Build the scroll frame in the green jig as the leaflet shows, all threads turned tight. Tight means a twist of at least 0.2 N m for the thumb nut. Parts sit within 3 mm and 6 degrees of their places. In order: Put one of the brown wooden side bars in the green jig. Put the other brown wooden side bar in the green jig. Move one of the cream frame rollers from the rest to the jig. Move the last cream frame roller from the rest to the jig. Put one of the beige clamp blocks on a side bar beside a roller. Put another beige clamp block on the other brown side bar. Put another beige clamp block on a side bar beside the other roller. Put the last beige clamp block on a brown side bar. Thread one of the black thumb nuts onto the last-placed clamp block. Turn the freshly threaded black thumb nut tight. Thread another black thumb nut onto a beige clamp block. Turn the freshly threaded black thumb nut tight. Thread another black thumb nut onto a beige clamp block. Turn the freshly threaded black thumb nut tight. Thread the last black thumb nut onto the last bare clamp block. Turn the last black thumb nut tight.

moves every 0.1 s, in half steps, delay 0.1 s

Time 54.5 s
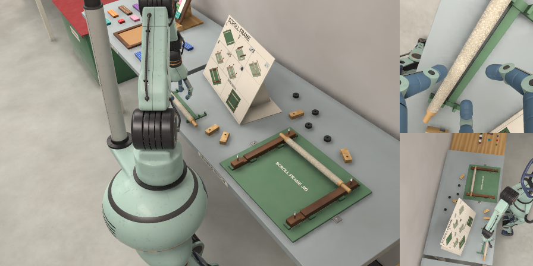C540 R453739593500600500588500548054t500465646i531518646m469518646e457613535

hold
hold
R503514496500502500500t500503500i497498500m503499500
R503528494t500502500
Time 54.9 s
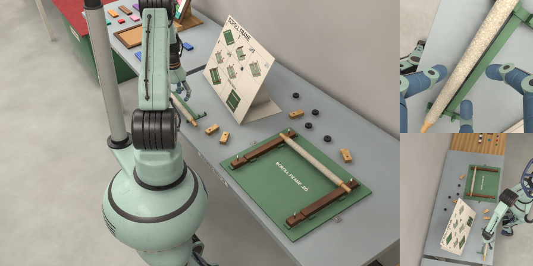C540 R452742594500600500588500548054t500465646i531518646m469518646e457614537

R503532496t500506499i492495498m508495498
R500530498t500501500i498499500m502499500
R500524498t500507499i492496498m508495498
R500516498t500501500i498499500m502499500
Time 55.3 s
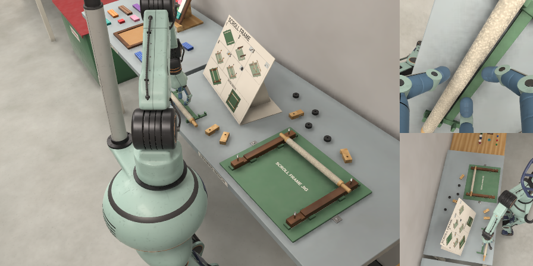C540 R452748593500600500588500547043t500469646i525514646m475515645e457618540

R500510500t500499501i502501501m498501501
R500504500
hold
Rt500506500i495497500m505497500
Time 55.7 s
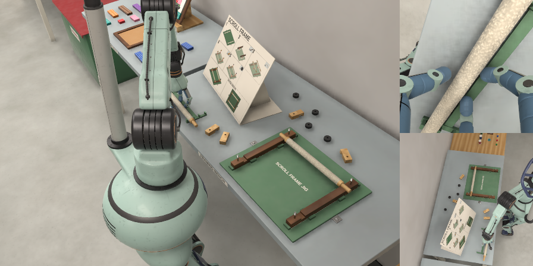C540 R452750593500600500588500547043t500470647i525515646m474515646e457619541

Rt500512500i490494500m510494500
Rt500512500i490494500m510494500
Rt500511500i490494500m510494500
Rt500504497i496497497m503497497
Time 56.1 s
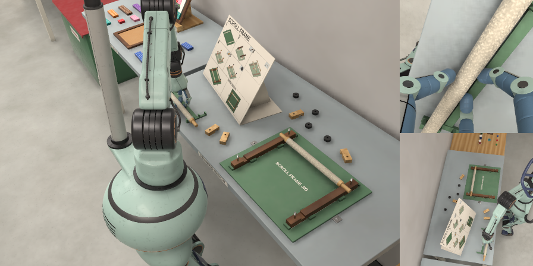C540 R452750593500600500588500547029t500477647i519512647m480512647e457619541

Rt500509495i492493494m508494494
Rt500513492i488490491m512490491
Ri490491493m510491493
Rt500516493i491490495m508490496
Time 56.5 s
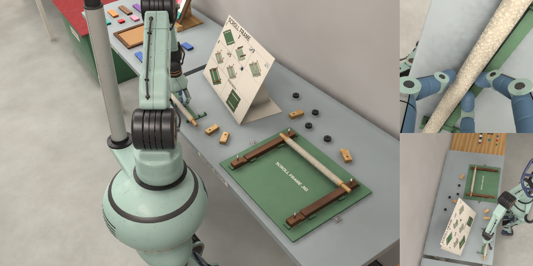C540 R452750593500600500588500547022t500478647i514511644m486511644e457619541

Rt500515494i495490497m504491497
Ri491492495m508492495
R500496500
R500478500
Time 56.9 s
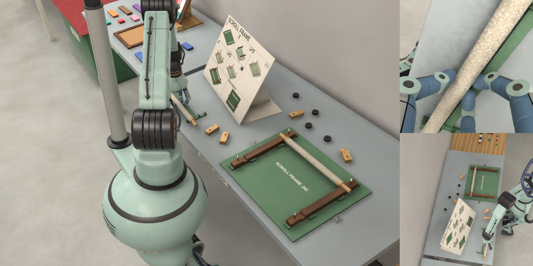C540 R452750593500600500588500547019t500478647i511510644m488510644e457619541

R503458496
R513450486
R526452470
R546460447
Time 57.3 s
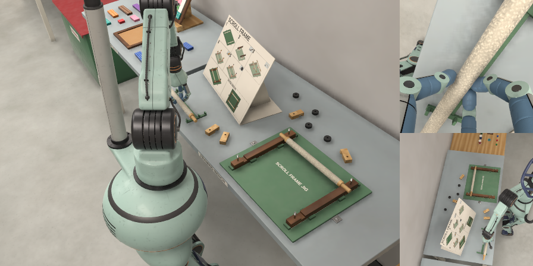C540 R453743592500600500588500547016t500478647i508510643m491510642e457614537

R566468426
R581478411500498500500
R586486404i496491497m505492497
R591492398
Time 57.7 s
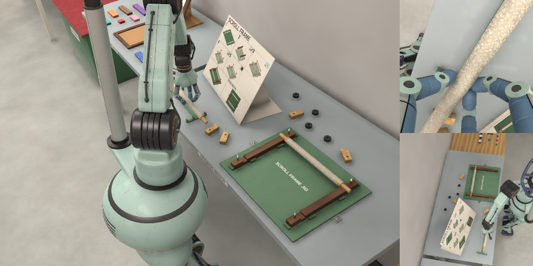C540 R466736577500600501588500548016t500478647i508510643m491510642e464604526

R591496398498498500500
R589498398
R589500396
R586500391498498498500
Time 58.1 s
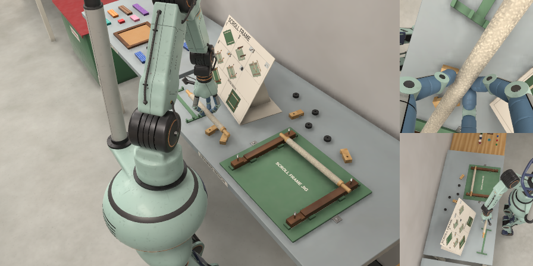C540 R486735555499600501587500549016t500478647i508510643m491510643e474598513

R583500389
R583496389498498500500
R583494389498498500500
R584492391498498498500
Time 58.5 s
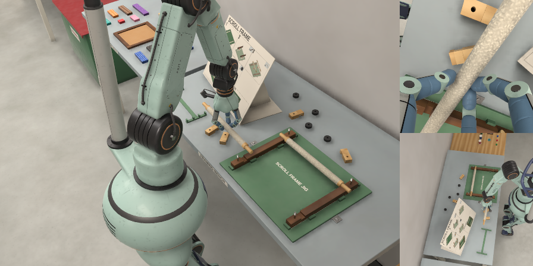C540 R504735532499600501587500550016t500478647i508510643m491510643e483595501

R585492389498498498500
R581494388498498500500
R573496385498498500500
R564500379
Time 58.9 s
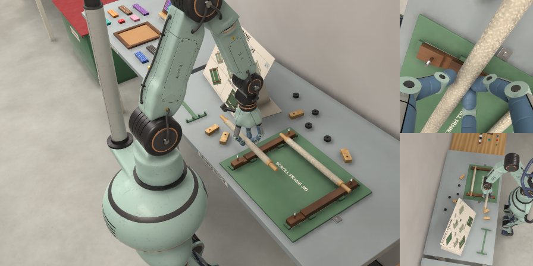C540 R521734509499600502586500551016t500478647i508510643m491510643e489593489

R555506376
R543516384496498499500
R531526404
R520538430i496490496m505491496
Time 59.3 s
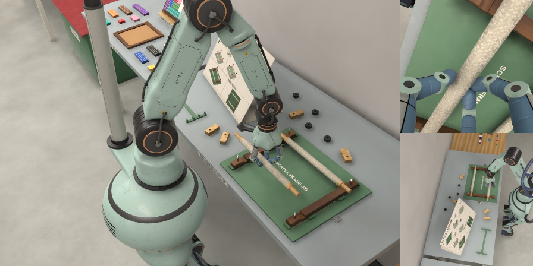C540 R532735484499600501585500552016t500478647i508510643m491510643e496594477

R511540459
R507526483
Ri495492496m505492496
hold
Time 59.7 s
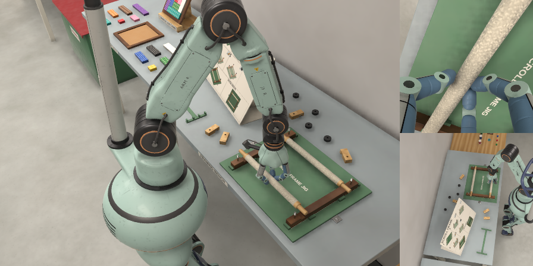C540 R536742473499600500585500552016t500478647i508510643m491510643e505599473

hold
R500502498
R501506496498500498500
R501510496497500495500
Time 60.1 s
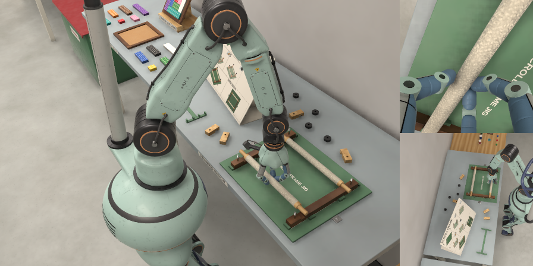C540 R536742473500600500585500552016t500478647i508510643m491510643e505599473

R500510498
R500510500
R500512500
R499510504
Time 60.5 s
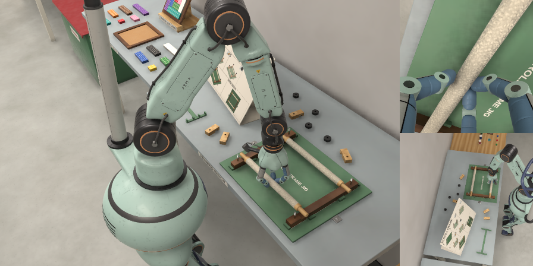C540 R536744473502600499585499552016t500478647i508510643m491510643e506600474

R497506508
R497504508502500502500
R497506504504500503500
R500510498504500503500
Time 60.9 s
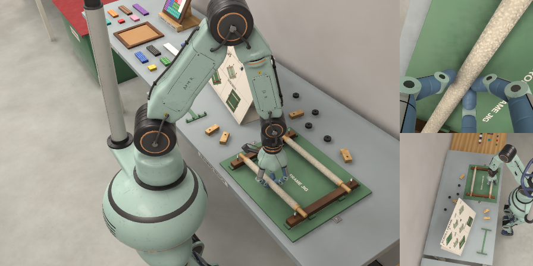C540 R535746474501600499585500552016t500478647i508510643m491510643e508601474

R500510498504500501500
R500508498
hold
R500502500500500502500
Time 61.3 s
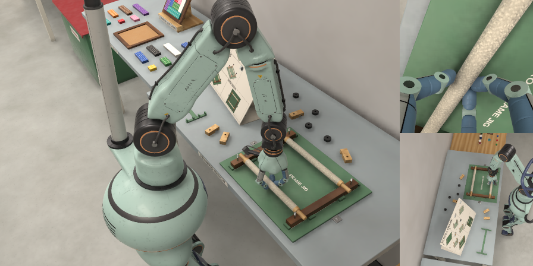C540 R535748473500600501585499552016t500478647i508510643m491510643e510603473

hold
hold
R500500500
hold
hold
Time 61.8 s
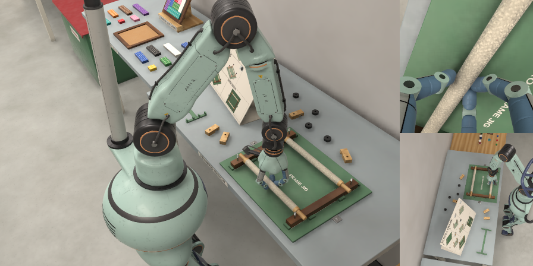C540 R535748473499600501585500552016t500478647i508510643m492510642e510603473

hold
R500500500
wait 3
Ri494493496m505493497
Rt500512495i497495497m503495498
Rt500504498i506500501m495500501
Rt500496499i514504503m487504503
Rt500494500i515505504m485505504
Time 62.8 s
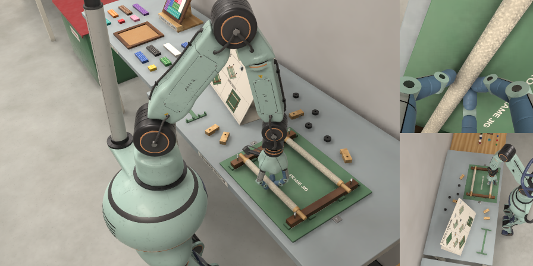C540 R535748473499600501585500552018t500477647i509511643m490511643e510603473

Rt500494500i515504504m485504504
Ri508501502m492501502
Rt500499500i503500500m497500500
Rt500498500i502500500m498500500
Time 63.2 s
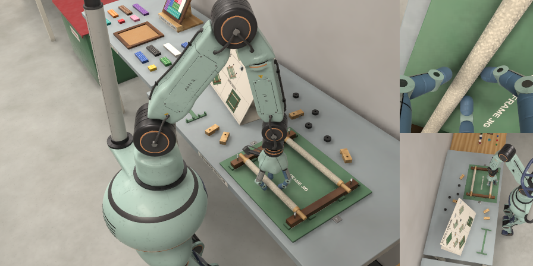C540 R535748473499600501585500552042t500471647i525514647m475514647e510603473

hold
R502498502t500499500i501501500
R504498503
hold
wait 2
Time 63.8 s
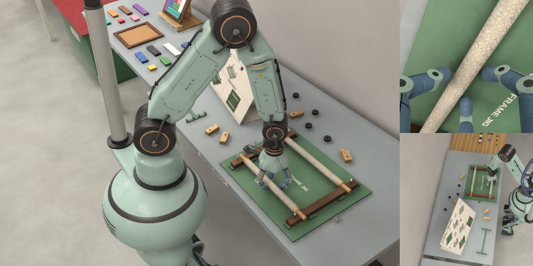C540 R536748474499600501585500552044t500470647i526515647m474515647e510603474

hold
hold
R498500498
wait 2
R500480498
R500460500t500497500i503501500m497502500
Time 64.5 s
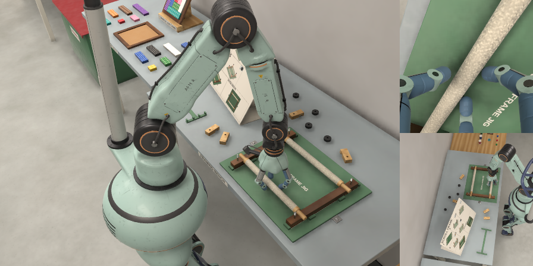C540 R535747473499600501585500552044t500470647i526515647m474515647e510603473

R494450509500502500500
R486452524500506500500
R475456550500516500500
R462462575500530500500
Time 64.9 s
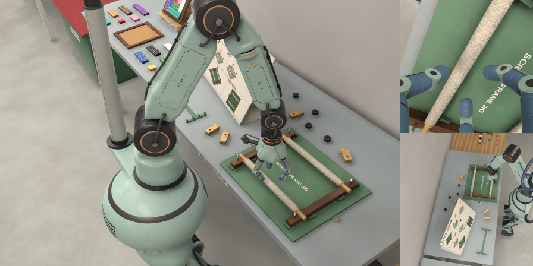C540 R533737477500600501587500549050t500467647i529516647m471516647e500596474

R451470595500544500500
R445478604500552500500
R440488609502560502500
R438498609502564502500
